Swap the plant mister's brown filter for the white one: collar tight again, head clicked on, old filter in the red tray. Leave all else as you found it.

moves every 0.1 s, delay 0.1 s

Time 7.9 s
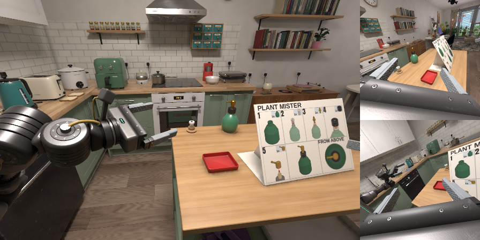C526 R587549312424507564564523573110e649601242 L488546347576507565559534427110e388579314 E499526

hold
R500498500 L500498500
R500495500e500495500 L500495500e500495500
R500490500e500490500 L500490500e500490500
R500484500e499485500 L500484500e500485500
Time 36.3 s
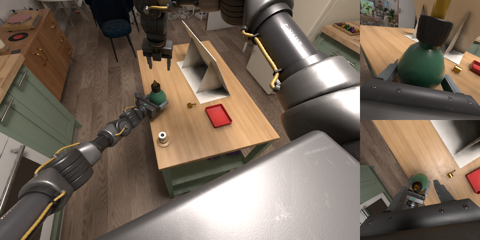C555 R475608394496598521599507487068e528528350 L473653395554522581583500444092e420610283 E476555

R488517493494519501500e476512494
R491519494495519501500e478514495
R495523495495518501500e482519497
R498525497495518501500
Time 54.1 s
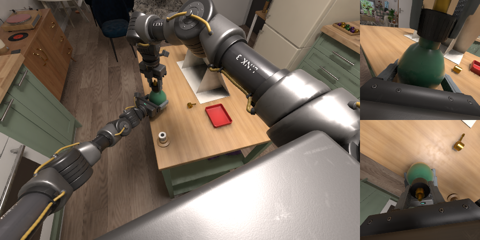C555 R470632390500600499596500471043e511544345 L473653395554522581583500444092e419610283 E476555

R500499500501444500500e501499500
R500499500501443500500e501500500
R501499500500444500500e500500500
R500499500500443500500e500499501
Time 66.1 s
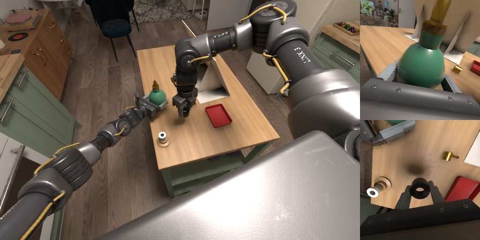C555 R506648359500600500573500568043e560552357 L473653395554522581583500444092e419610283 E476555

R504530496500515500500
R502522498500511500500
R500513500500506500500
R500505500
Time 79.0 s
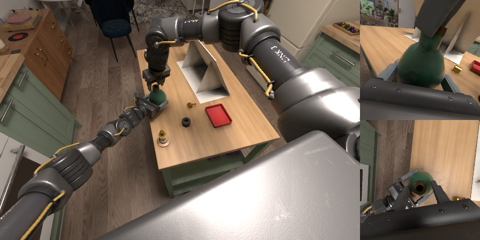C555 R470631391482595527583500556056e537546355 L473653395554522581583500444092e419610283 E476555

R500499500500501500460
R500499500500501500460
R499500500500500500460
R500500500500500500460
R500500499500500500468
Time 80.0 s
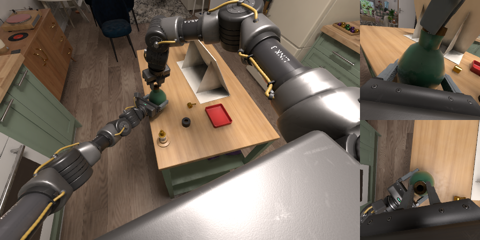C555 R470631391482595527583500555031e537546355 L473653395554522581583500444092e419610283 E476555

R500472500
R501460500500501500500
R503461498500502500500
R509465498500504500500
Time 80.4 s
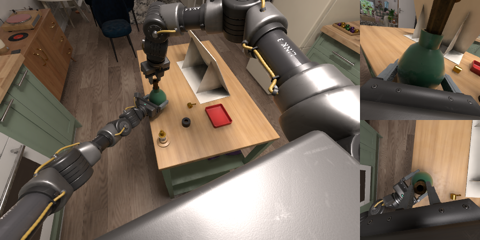C555 R470618391482594527584500554031e539537354 L473653395554522581583500444092e420610283 E476555

R518475496500506499500
R532488493500507499500
R544500489499508500500
R553510487499509500500
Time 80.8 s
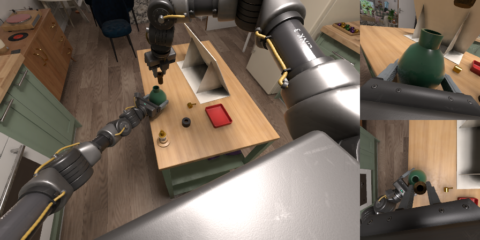C555 R482611388485595529589500546031e550533355 L473653395554522581583500444092e420610283 E476555

R555515487499509500500
R555519486500509500500
R553521486500509500500e546508497
R553522486500509500500e545509495
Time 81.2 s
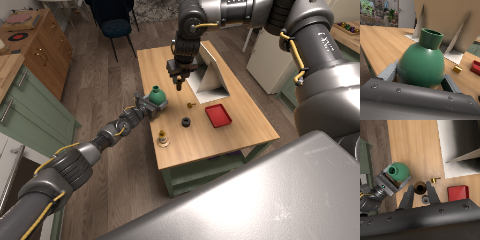C555 R504618382488594531594500534031e569536354 L473653395554522581583500444092e419610283 E476555

R553521487499509500500
R554522487499509499500
R553522487500508499500
R552522486500508500500
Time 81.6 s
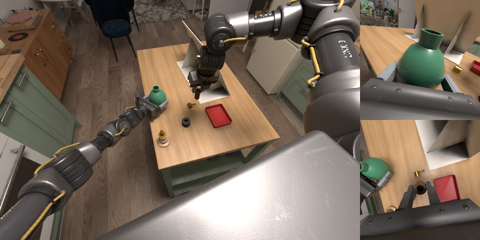C555 R525627377493595532597500522031e587542351 L473653395554522581583500444092e419610283 E476555

R552522486500509500500
R548521488500509500500
R541520490500507499500
R528520493500506499500
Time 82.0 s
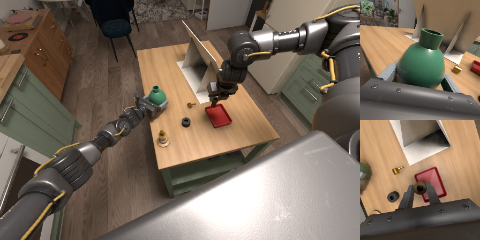C555 R545636372496595532599500511031e603548344 L473653395554522581583500444092e419610283 E476555

R516519496500505500500
R507515498500503500500
R502510499
R500505500500501500500
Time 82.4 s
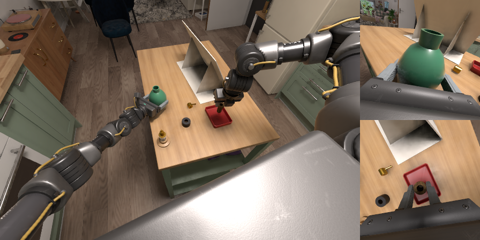C555 R549643370498595532600500506031e606552342 L473653395554522581583500444092e419610283 E476555

hold
hold
hold
R500507499e499500502
R500515499
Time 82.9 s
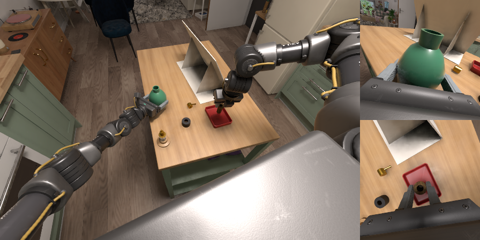C555 R549644370498595532600500506031e605552343 L473653395554522581583500444092e419610283 E476555

R500518500
R500516500
R500511500
R500507500
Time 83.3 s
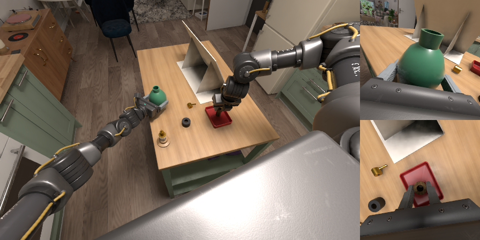C555 R549651370498595532600500506031e604556343 L473653395554522581583500444092e419610283 E476555

R500503500
R500501500
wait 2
R500500500500500500526
hold
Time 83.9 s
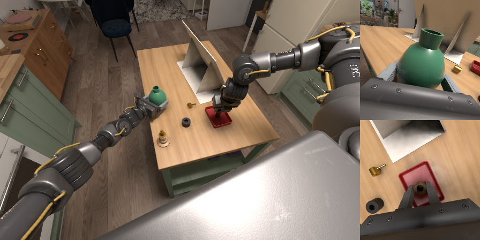C555 R549651370498595532600500506031e604556343 L473653395554522581583500444092e419610283 E476555

hold
hold
hold
hold
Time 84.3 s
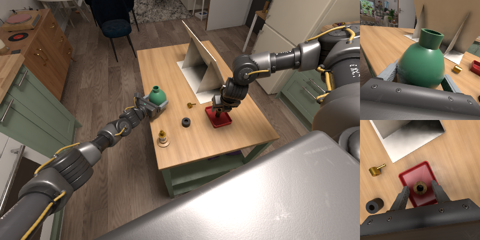C555 R549651370498595532600500506057e604556343 L473653395554522581583500444092e420610283 E476555

hold
R500499500
R499491499500499500500
R499477499500497500500
R493469497500494500500
R484469492500491500500
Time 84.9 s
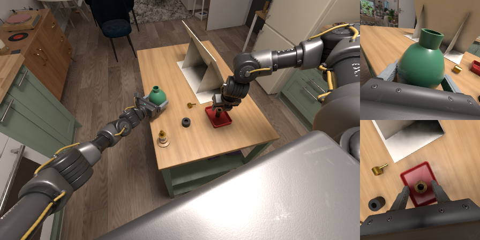C555 R549646370497595532600500508057e606552342 L473653395554522581583500444092e420610283 E476555

R472477485499489500500
R459484479499487500500e468487517
R452490475499486499500
R448492473500486499500
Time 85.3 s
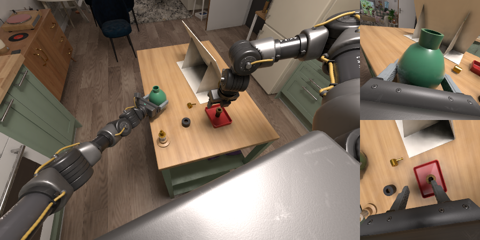C555 R536637364492595531597500524057e594547348 L473653395554522581583500444092e419610283 E476555

R448492472500487500500
R448493472499487500500e442485515
R448493472499486500500e438480512 Le501499500
R448492472499486500500e438483507
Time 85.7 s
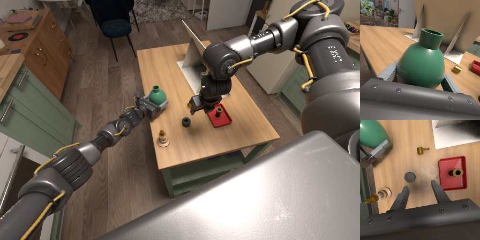C555 R515633353487595529591500542057e571541355 L473653395554522581583500444092e419609283 E476555

R447492472499486500500
R448493472499487500500
R450493473500487500500
R453493474500487500500
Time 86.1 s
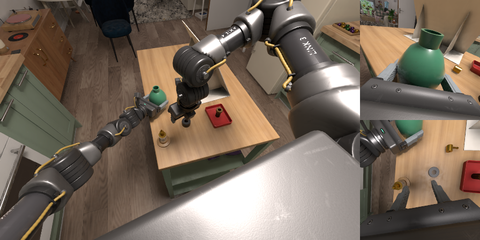C555 R494631342482595525581500559057e548539356 L473653395554522581583500444092e420610283 E476555

R462499479500488500500
R475507486499490500500e478506497
R487512493499493500500e489510499
R495511497500496501500e496509500
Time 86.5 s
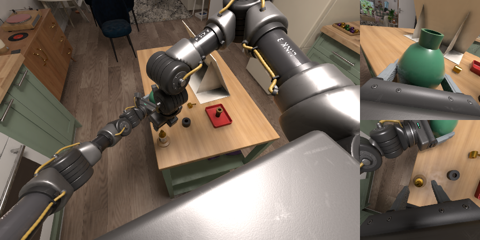C555 R480632334479595521571500571057e537541354 L473654395554522581583500444092e420610283 E476555

R499507499500498501500
hold
hold
hold
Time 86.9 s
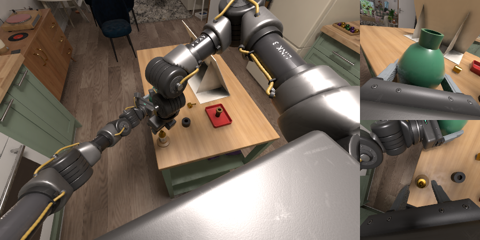C555 R479634334478595521569500573057e537542354 L473653395554522581583500444092e419610283 E476555

R500511500
R500522500
R500527501
R500525501
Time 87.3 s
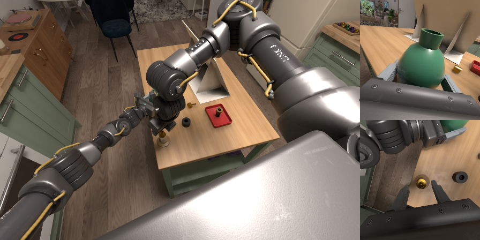C555 R479640334478595520569500573057e537548355 L473653395554522581583500444092e419610283 E476555

R500524500
R500520499
R500515500
R500509500
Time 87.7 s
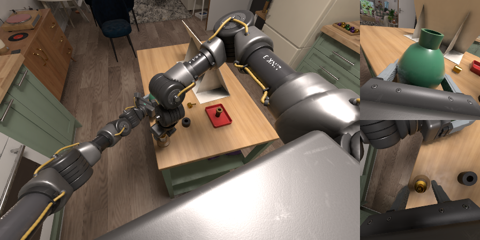C555 R479649334478595521569500573057e537556355 L473653395554522581583500444092e419610283 E476555

R500504500
hold
hold
hold
R500500500500500500460
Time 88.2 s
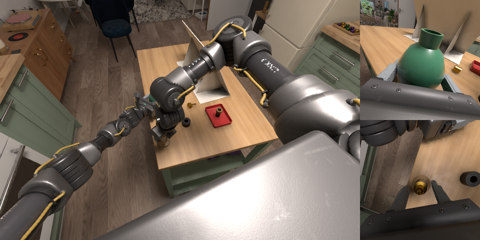C555 R479650334478595521569500573057e537557355 L473653395554522581583500444092e419610283 E476555

R500500500500500500460
R500500500500500500460
R500500500500500500460
R500500500500500500467
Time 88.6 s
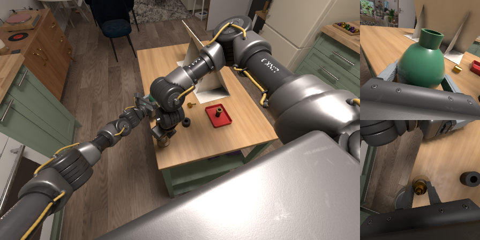C555 R479650334478595521569500573032e537557355 L473653395554522581583500444092e419610283 E476555

hold
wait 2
R500485500
R500469501
R499455506500502500500e502459500
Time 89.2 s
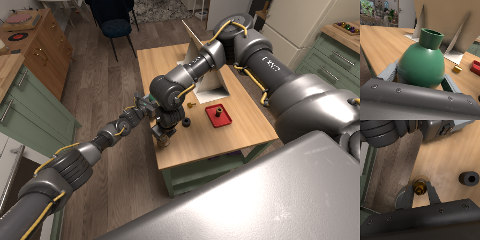C555 R479645334478595521569500573032e537552355 L473653394554522581583500444092e419610283 E476555

R498450513500504500500e504453498
R496449524500505500500e509456497
R494452533500505499500
R493459541500505500500
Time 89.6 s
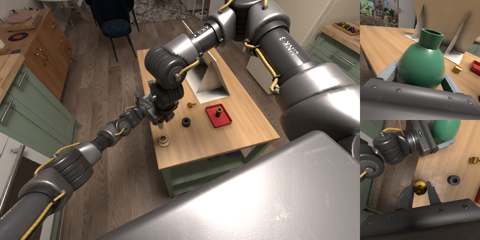C555 R478625343479595522573500568032e541535354 L473653395554522581583500444092e420610283 E476555

R492465546500505500500
R491474553500505500500
R490482556500505500500
R490490558501505500500
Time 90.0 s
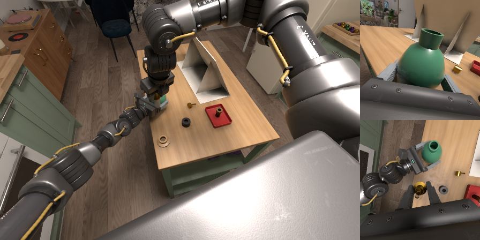C555 R474614364481596523578500563032e545530354 L473653395554522581583500444092e419610283 E476555

R490492557501505500500
R490495553501504500500e486501498
R491498547501504501500e484500497
R493505535501504501500e486504498
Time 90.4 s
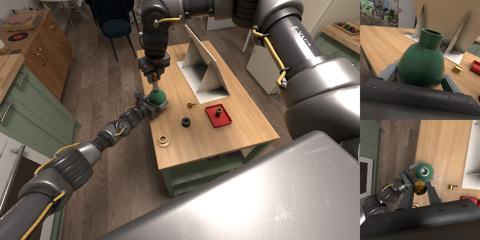C555 R471611385483596524581500558032e540530353 L473653394554522581583500444092e419610283 E476555

R496511521501503500500e489510500
R498514509
R499511503501501500500
R500506500
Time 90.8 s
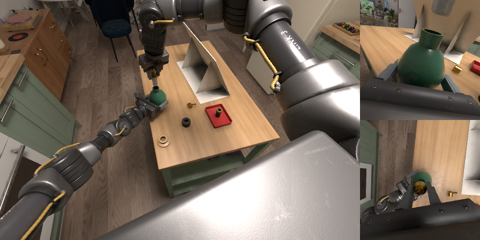C555 R470616391483595525583500556032e536534353 L473653394554522581583500444092e419610283 E476555

hold
hold
hold
R500504499
R500508499
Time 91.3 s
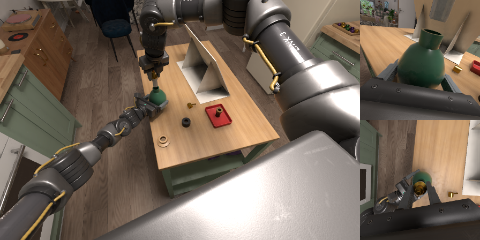C555 R470617391483595525583500555032e537534353 L473653395554522581583500444092e420610283 E476555

R500512500
R499512500
R500515500
R500518500
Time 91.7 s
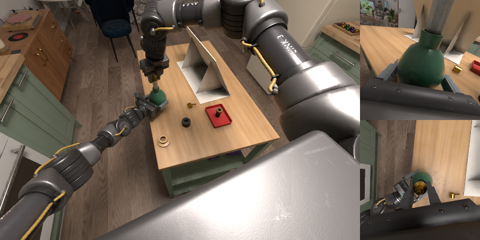C555 R470621391483595525583500555032e536538354 L473653394554522581583500444092e420610283 E476555

R500520500
R500519500
R500515500
R500509500
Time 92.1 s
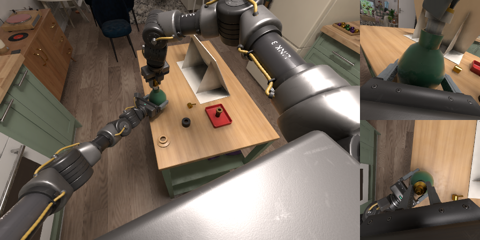C555 R470629391483595525583500555032e535543354 L473653394554522581583500444092e419610283 E476555

hold
hold
hold
hold
R500500500500500500536
